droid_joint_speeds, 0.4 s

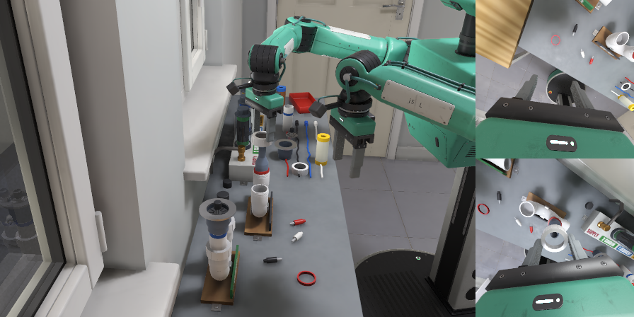R joints 103 11 -92 75 -78 94 -140, 640 20 248, 0 0 -100, 41 -91 0, 54. L joints 123 59 -104 108 110 -99 54, 522 324 312, 0 0 -100, 11 -99 0, 70. Torso joints 541. Base. Camera 909 1187 828, -15 -86 -48, -99 17 1

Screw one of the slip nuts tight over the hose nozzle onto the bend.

[-0.11, 0.02, -0.07, 0.10, -0.10, -0.12, 0.05, 0.64, 0.00, 0.00, 0.00, 0.00, 0.00, 0.00, 0.00, 0.36, 0.000, 0.000, 0.000, 0.000]
